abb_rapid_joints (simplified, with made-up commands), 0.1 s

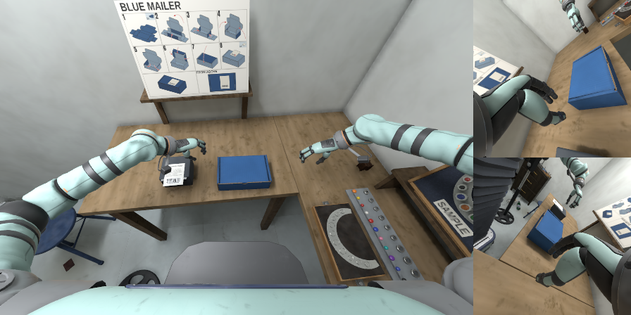R joints 58 71 -79 85 151 -57 -70, 452 -284 137, 1 9 -100, 12 99 9, 45, tips 13 11 104, 18 68 105, 3 68 106. L joints 31 53 -41 108 77 -47 5, 465 144 157, 16 -20 -97, -59 76 -26, 28, tips 13 -19 104, 18 -59 105, 3 -60 105. Torso joints 360. Base. Head 0 52. Camera 83 0 662, 59 0 -81, 0 -100 0
T_ROB_R: MoveAbsJ [58.1,71.2,-79.2,85.1,151.2,-56.7,-69.8], v10, fine, tool0;
T_ROB_R: g_MoveTo 44.6;
T_ROB_R: Set_thumb [12.7,10.7,104.4];
T_ROB_R: Set_index [17.6,67.9,105.4];
T_ROB_R: Set_middle [3.1,68.0,105.5];
T_ROB_L: MoveAbsJ [30.8,52.8,-40.5,107.8,77.0,-47.2,4.7], v10, fine, tool0;
T_ROB_L: g_MoveTo 28.0;
T_ROB_L: Set_thumb [12.6,-18.9,104.5];
T_ROB_L: Set_index [17.9,-59.3,105.3];
T_ROB_L: Set_middle [3.4,-59.5,105.0];
Set_torso [359.6];
Set_base [0.0,0.0,0.0];
Set_head [0.0,51.9];

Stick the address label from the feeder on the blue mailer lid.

T_ROB_R: Set_thumb [12.7,10.8,104.4];
T_ROB_R: Set_index [17.6,67.8,105.4];
T_ROB_R: Set_middle [3.1,67.8,105.5];
T_ROB_L: MoveAbsJ [29.3,52.5,-40.2,108.2,76.8,-45.1,3.2], v60, fine, tool0;
T_ROB_L: g_MoveTo 28.3;
T_ROB_L: Set_thumb [12.5,-19.0,104.8];
T_ROB_L: Set_index [17.9,-59.6,105.4];
T_ROB_L: Set_middle [3.4,-59.8,105.2];
Set_base [-0.1,0.0,0.0];
